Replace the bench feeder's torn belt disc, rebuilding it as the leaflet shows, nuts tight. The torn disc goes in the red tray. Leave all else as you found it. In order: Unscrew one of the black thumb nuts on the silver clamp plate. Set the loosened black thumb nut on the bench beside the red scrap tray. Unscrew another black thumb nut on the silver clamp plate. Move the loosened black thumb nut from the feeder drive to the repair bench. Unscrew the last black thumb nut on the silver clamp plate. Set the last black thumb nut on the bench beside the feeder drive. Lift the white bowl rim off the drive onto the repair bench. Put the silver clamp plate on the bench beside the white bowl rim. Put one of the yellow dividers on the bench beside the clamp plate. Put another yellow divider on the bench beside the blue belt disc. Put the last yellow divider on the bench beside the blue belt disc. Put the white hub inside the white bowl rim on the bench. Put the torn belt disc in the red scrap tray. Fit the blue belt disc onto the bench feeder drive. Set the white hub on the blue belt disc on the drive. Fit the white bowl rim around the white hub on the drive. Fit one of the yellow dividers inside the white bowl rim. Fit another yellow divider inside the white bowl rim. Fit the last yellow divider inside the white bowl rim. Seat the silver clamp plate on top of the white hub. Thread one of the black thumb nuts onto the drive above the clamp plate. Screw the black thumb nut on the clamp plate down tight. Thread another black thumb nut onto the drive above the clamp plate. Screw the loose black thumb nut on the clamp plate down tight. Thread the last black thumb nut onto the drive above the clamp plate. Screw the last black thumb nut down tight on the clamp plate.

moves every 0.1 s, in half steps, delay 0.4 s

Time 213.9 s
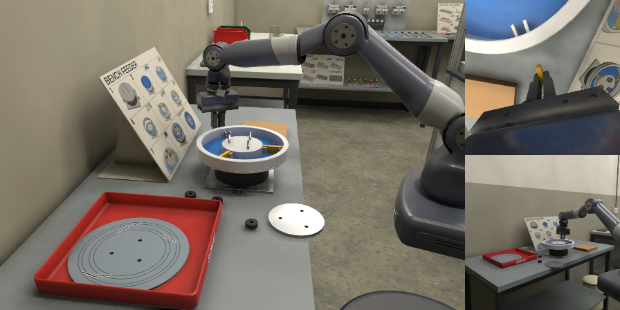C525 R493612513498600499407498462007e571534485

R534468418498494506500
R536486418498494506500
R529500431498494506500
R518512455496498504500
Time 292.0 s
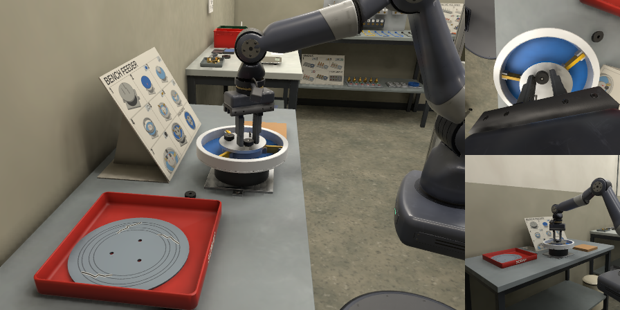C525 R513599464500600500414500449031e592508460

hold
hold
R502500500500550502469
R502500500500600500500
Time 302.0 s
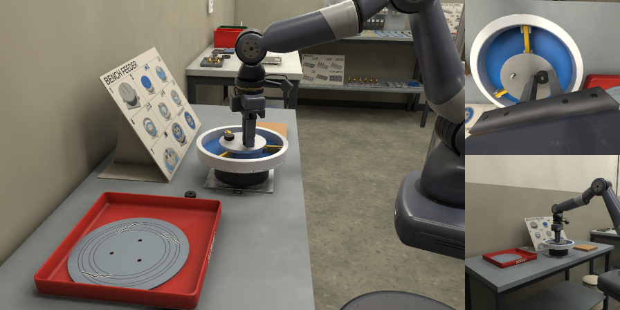C525 R513599464500600500520500402025e592508461

hold
R502498500500498500500
R502496502500486500500
R502490502500470500500
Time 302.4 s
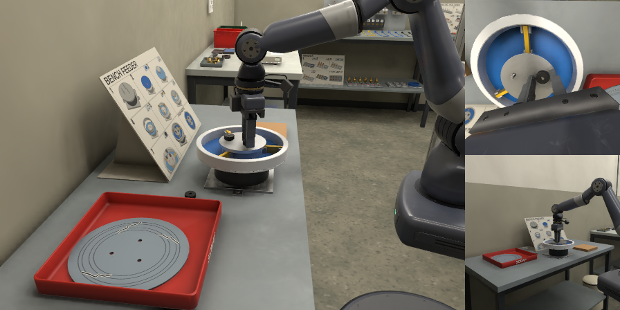C525 R513599464500600500519500402036e592508461

R502482500500444500500
R502474500500420502500
R502456500500406502500
R502442500500400500500
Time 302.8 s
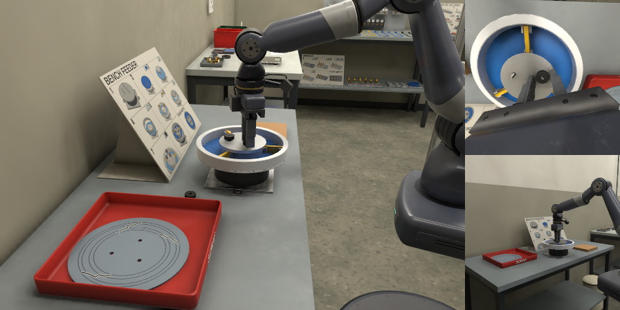C525 R513598464500600500522500403033e592508461

R492446494500398500500
R479458485498398500500
R457470472498398500500
R440482461500398500500
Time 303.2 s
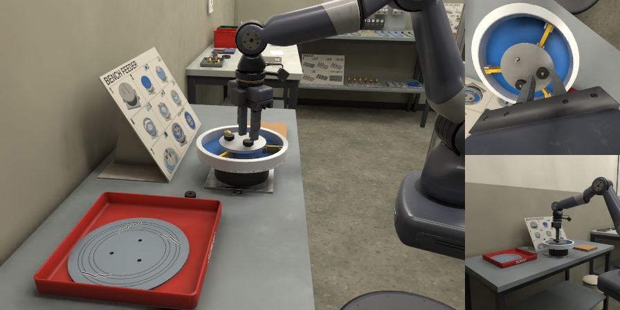C525 R513593464500600500569500428033e594507460

R426496450500398500500
R420506448500398500500
R420520448500398502500
R424532450500398502500
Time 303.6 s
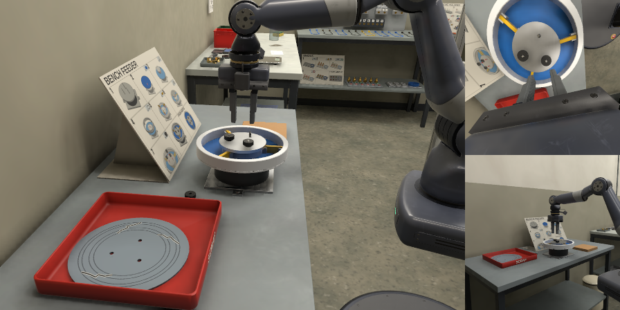C525 R509584462500600500599500487033e591508459

R436548457498398502500
R452564468498398502500
R473582483500398502500
R488594493500400502500
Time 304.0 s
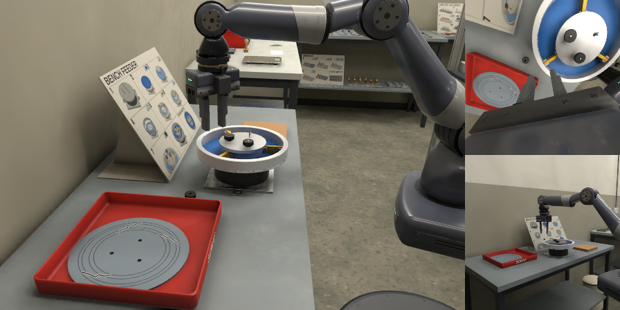C525 R490584450501600500575499567033e575523454

R498592498500404502500
R502580500500410502500
R504562500500430500500
R502542502500454500500
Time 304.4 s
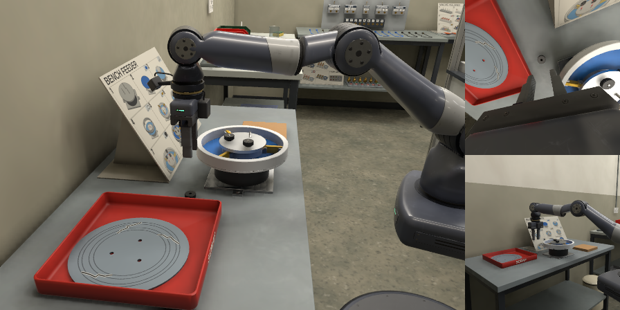C525 R479598442500600500507500600033e564538451

R502520502500478502500
hold
hold
R502498500500500500500
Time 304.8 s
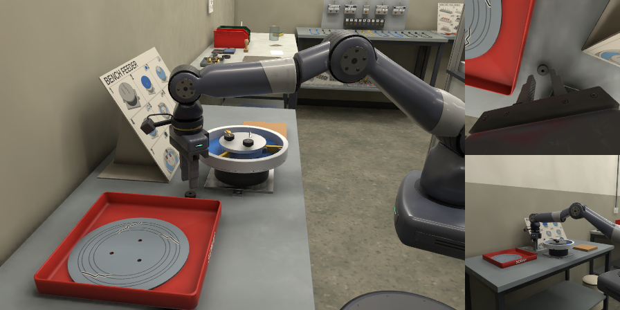C525 R479616442500600501446500584033e562542450

hold
R502500500
R502506502
R502514502
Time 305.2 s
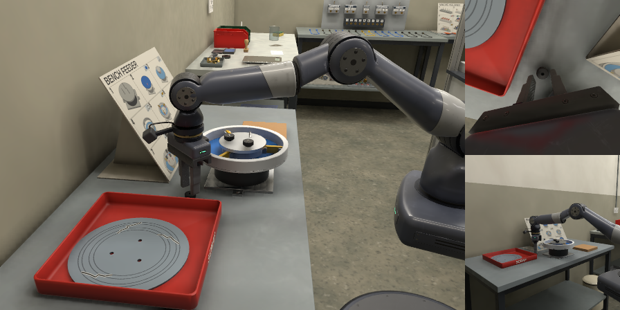C525 R479619442500600501438499579033e562542450

R504518502
R504518500
R502512500498500500500
R502506500
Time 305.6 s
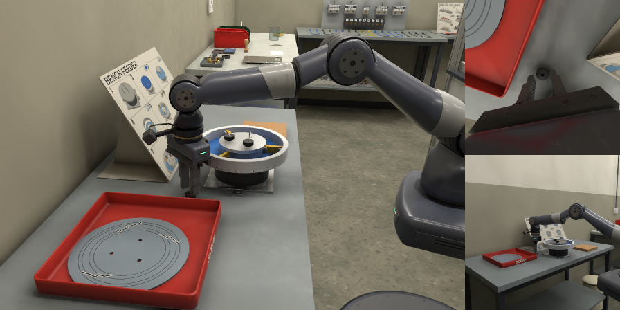C525 R479620442500600501438499578033e562542450

R502502502
hold
hold
hold
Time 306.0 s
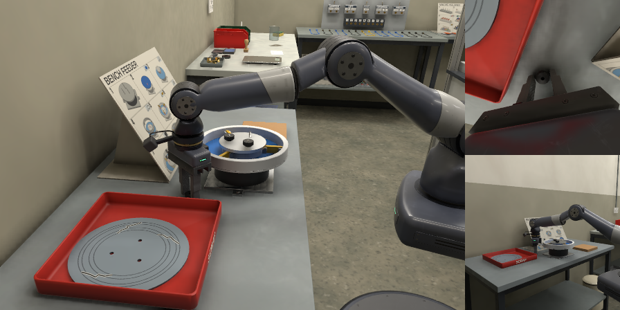C525 R479624442500600500438500578033e561544450

R502498500500500500467
hold
hold
hold
R502494502500494500500
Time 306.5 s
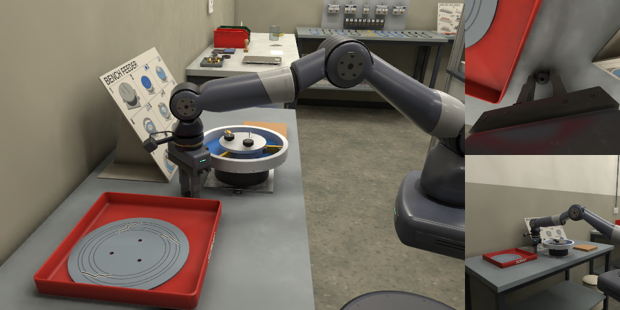C525 R479624442500600500438500578032e561544450

R502490502500484500500
R502482500500462500500
R502472500500436502500
R504452502500420502500
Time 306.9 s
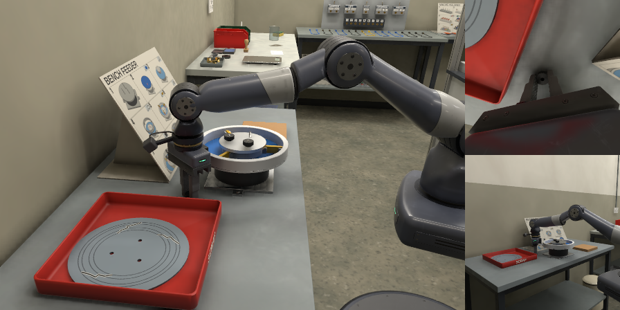C525 R479624442500600500438500578023e561544450

R506430502500418500500
R510410508500420500500
R519394519500424500500
R536392536500428500500
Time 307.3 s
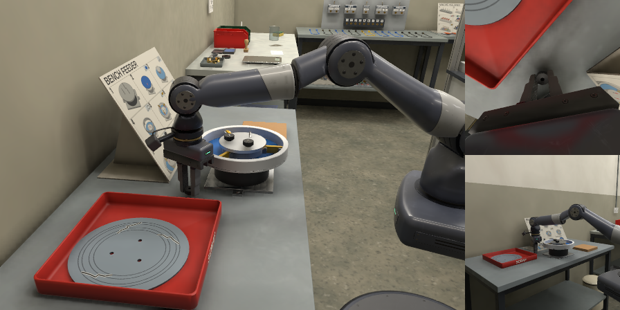C525 R479620442500600500414500551023e562543450

R553402555500430500500
R567424569500432500500
R576444578500434500500
R582464584500438500500
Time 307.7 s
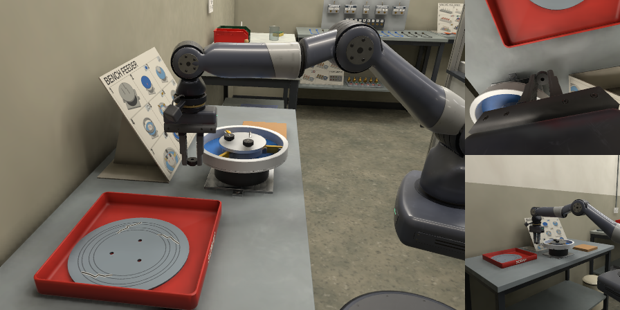C525 R481600445500600500400500495023e565536451

R584482588500440500500
R580504584502440500500
R572524576502438500500
R553538555500442500500
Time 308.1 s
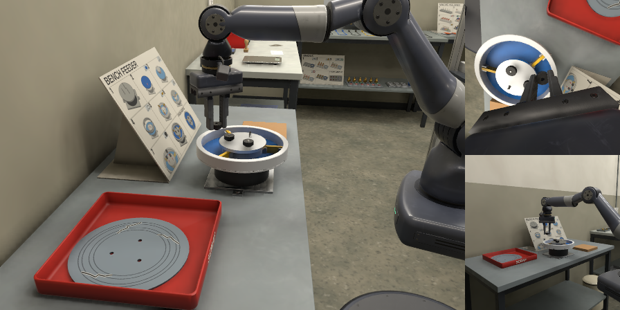C525 R496585460500600500415500447023e579519458

R529544529500454500500
R509536510502472500500
R504518502
R502502500500498500500
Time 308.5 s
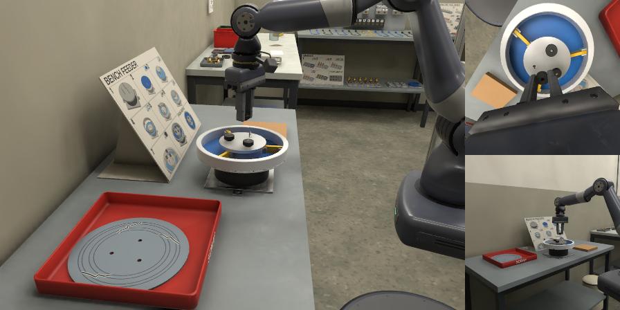C525 R512588477500600500447500415023e593508465

hold
hold
R502502498
R504506498498500500500
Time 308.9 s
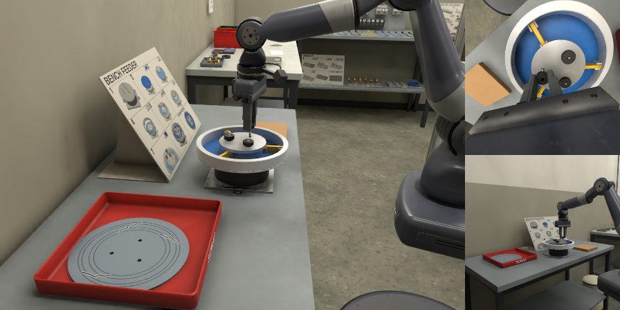C525 R514594479500600501462501407023e594507466

R504506498
R504504498
R506504498
R506506498
R504508500
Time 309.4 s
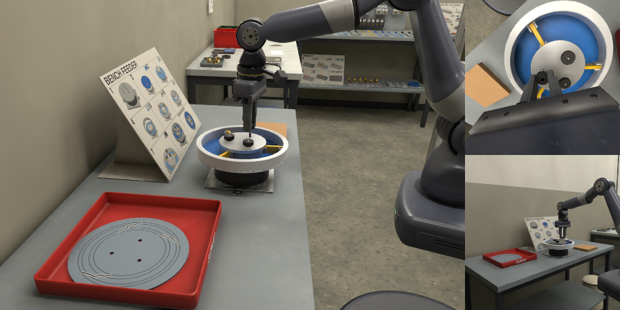C525 R514595479500600500462500407023e594507466

R500510502
R500510502
R500508502
hold
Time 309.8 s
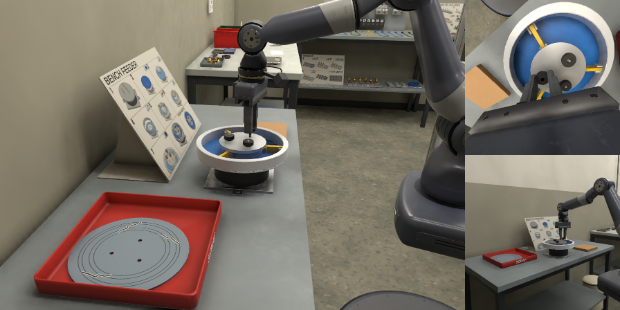C525 R515596479500600500462500407023e594507466

hold
R500500502500550502500
R500500502500600502500
R500500502500618500500
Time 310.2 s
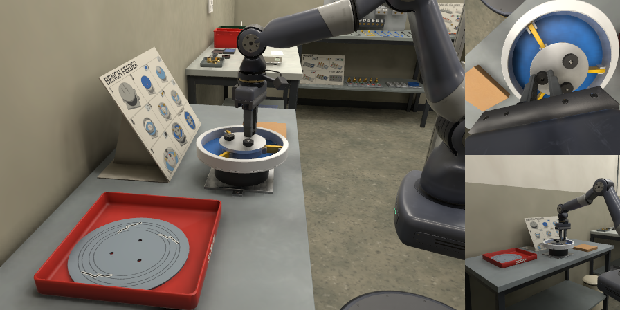C525 R515598479500600500462500407023e593508466

R500500502500620500500
R500500502500622500500
R500500502500620500500
R500500502500620500500
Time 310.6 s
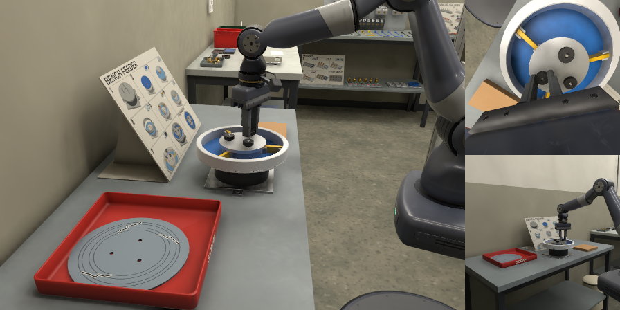C525 R515598479500600500432500427023e593508466

R500500502500622500500
R500500502500622500500
R500500502500622498500
R500500502500620498500
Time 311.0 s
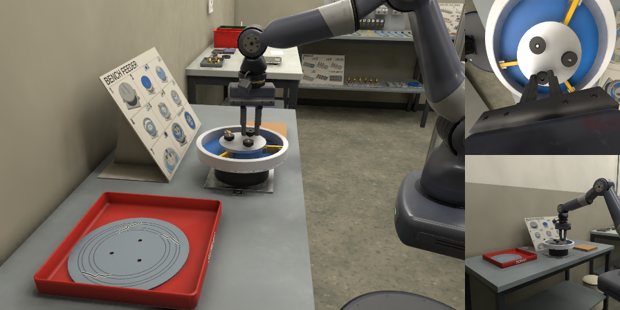C525 R515598479500600500400500507023e593508466

R500500502500620500500
R500500502500622500500
R500500502500622500500
R500500502498622500500
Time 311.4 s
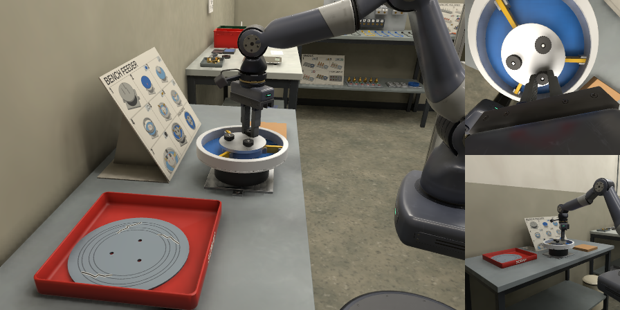C525 R515598479499600500434499575023e593508466

R500500502498622500500
R500500502500622498500
R500500502498622500500
R500500502498622500500
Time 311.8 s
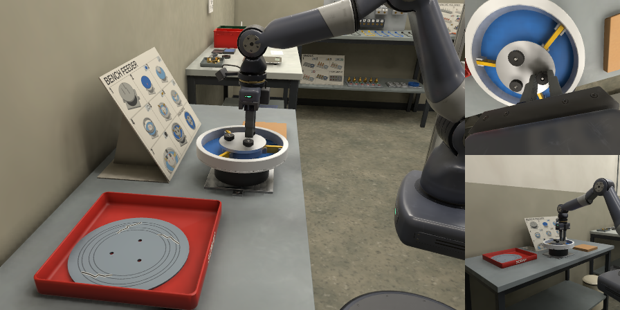C525 R515598479500600501528499596023e593508466

R500500500500620500500
R500500500500620500500
R500500500500622500500
R500500502500622500500
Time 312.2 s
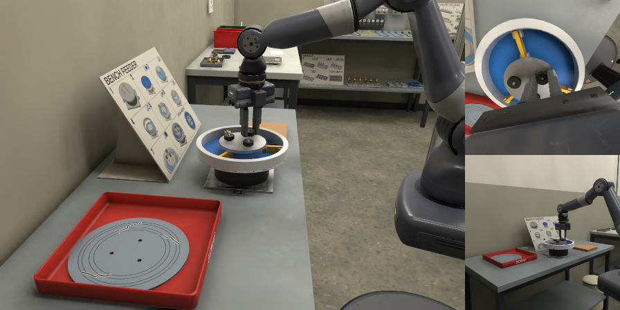C525 R515598479500600500593500537023e593508466

R500500502498622500500
R500500502500620500500
R500500502500612500500
R500500500498570500500
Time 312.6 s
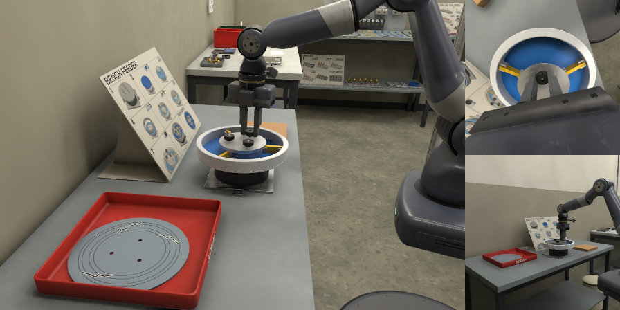C525 R515598479500600500592500461023e593508466

R500500502498528500500
hold
hold
R500500502500450500514
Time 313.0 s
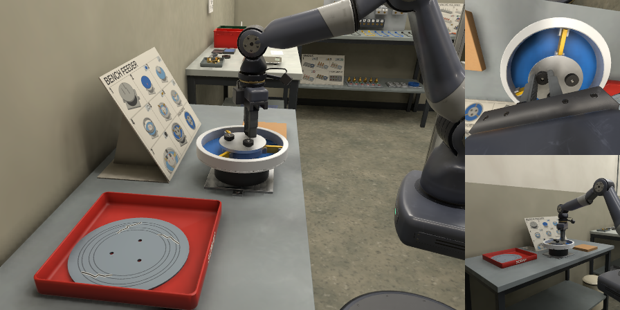C525 R515598479500600500519500402023e593508466

R500500502500400500508
R502498500498382500500
R502498500498382500500
R502498500500380502500
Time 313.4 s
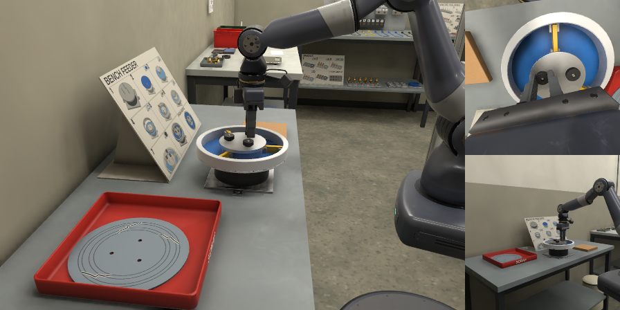C525 R515598479500600500507500400023e593508466

R502498500500380502500
R502498500500380500500
R502500500500380500500
R502500500500380500500
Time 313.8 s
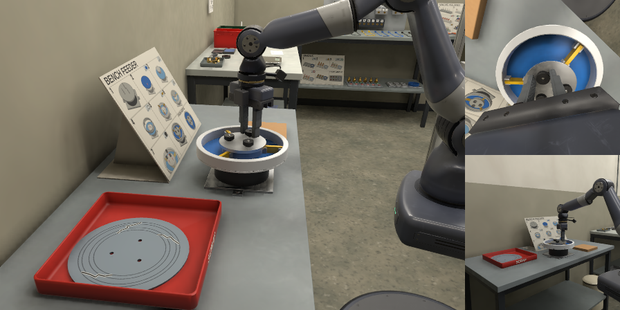C525 R515598479500600500577500436031e593508466

R502498500500380500500
R502498500500380500500
R502498502500382502500
R502498502500380502500
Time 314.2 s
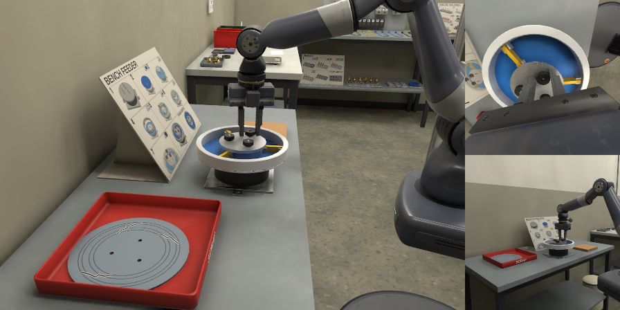C525 R514599479500600500598500520031e593508466

R504498500500380500500
R502498500500380500500
R502498500500380500500
R502500502500380500500
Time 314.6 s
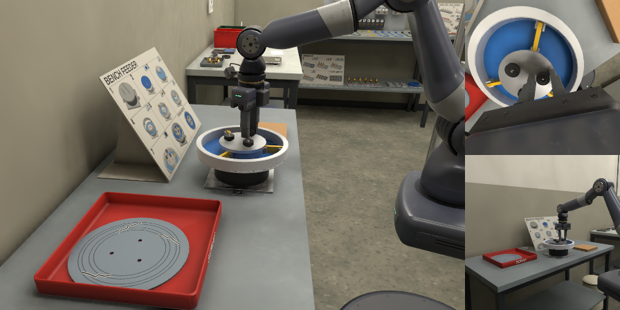C525 R514599479500600501546500589031e593508466

R502500500500380500500
R502498500500380502500
R502498500500380502500
R502498502500380500500
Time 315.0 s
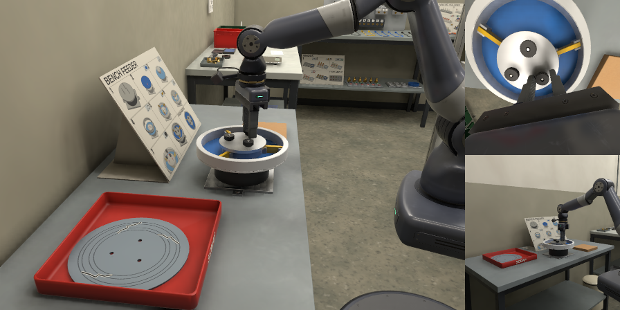C525 R514598479500600500459500591031e593508466

R502498502500380500500
R502498500500380502500
R504498500500380502500
R504500500500380502500
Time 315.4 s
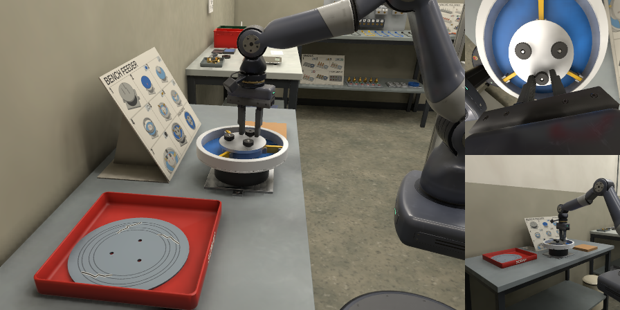C525 R514599479499600500403499525031e593508466

R502500500500390500500
R502498500500430500500
R502498500500474500500
R502498502
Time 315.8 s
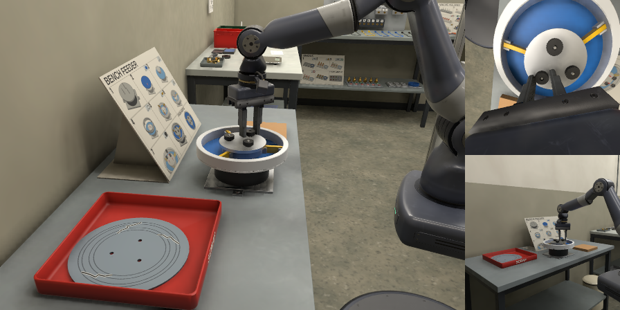C525 R515598479500600500420500440031e593508466

hold
R502498500500508500469
R502498500500550500500
R502498500500596500500
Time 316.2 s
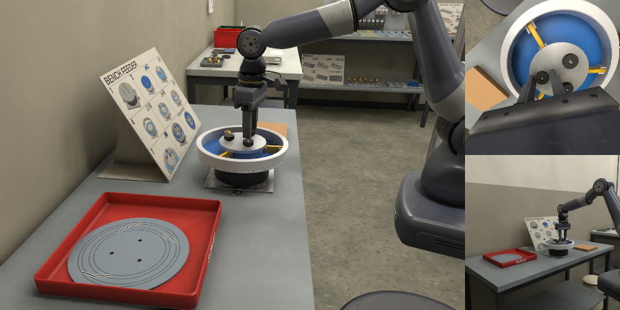C525 R515599479500600500462500407031e593508466

R502498500500616500500
R502498500500618500500
R502498500500620500500
R500498500500620500500
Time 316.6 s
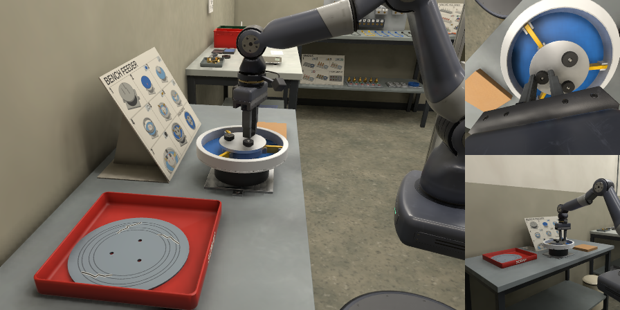C525 R515599479500600500448500414025e593508466

R500498500500620500500
R500498500500622498500
R500498500500620498500
R500498500500620500500
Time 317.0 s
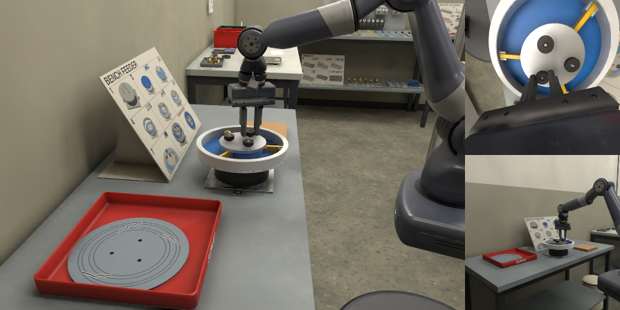C525 R515599479500600500403500474025e593508466

R500498500500622500500
R498498500498620500500
R498498500498620500500
R498498502500620500500
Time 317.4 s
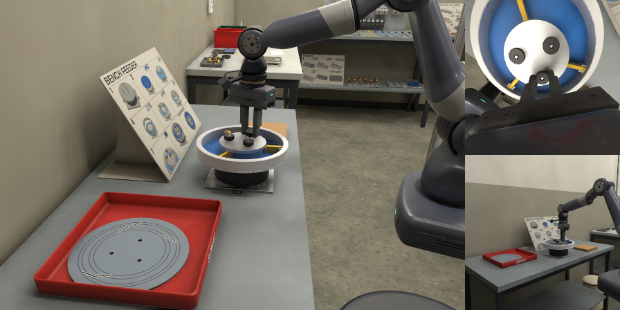C525 R515599479500600501426499567025e593508466

R498498502500620500500
R498498502500620500500
R498498502500620500500
R500498502500620500500
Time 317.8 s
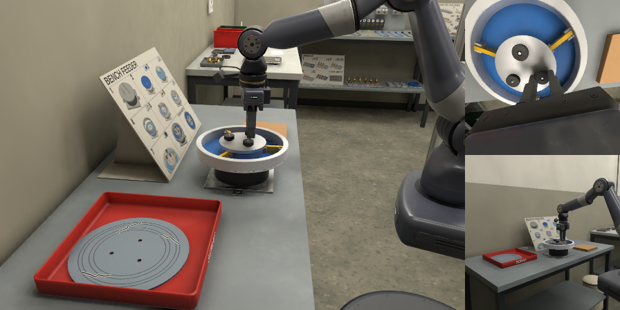C525 R515599479500600501507499600024e593508466

R500498502500620500500
R500498502500622500500
R500498504500620500500
R500498504500620500500
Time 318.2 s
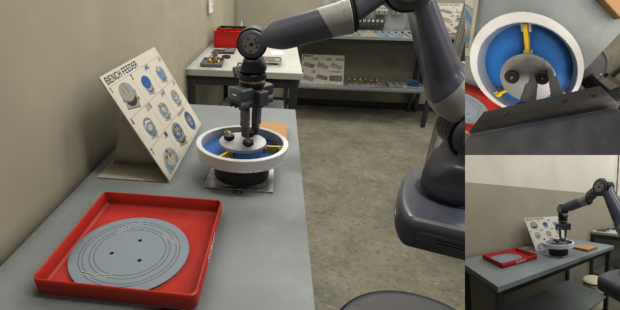C525 R515599478500600500575499566024e593508466

R500498504500620498500
R502498502500620498500
R502498502500620498500
R502498502500610498500
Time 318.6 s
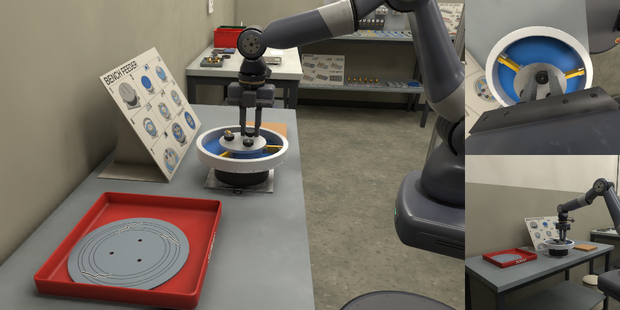C525 R515599478500600500596500471024e593508466

R502498502500570498500
R502496502498526500500
hold
hold
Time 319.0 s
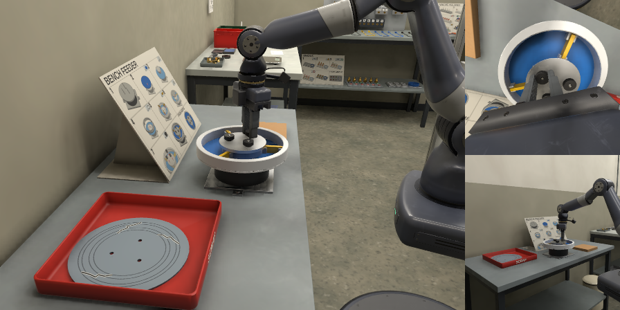C525 R515599479500600500537500407024e593508466

R502496502500450500514
R502496502500400500507
R502498500498382500500
R502500500498380500500
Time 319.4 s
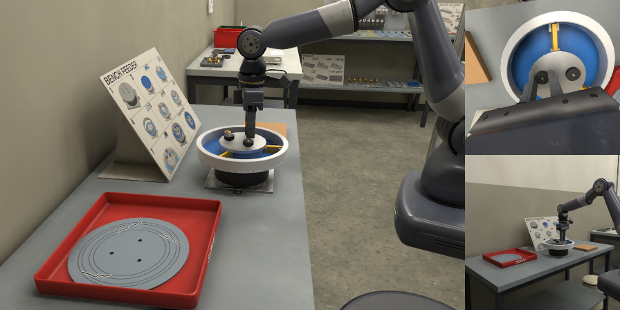C525 R515599479500600500506500400024e593508466

R502500500500380502500
R502498500500380502500
R504498500500380500500
R502498502500380500500
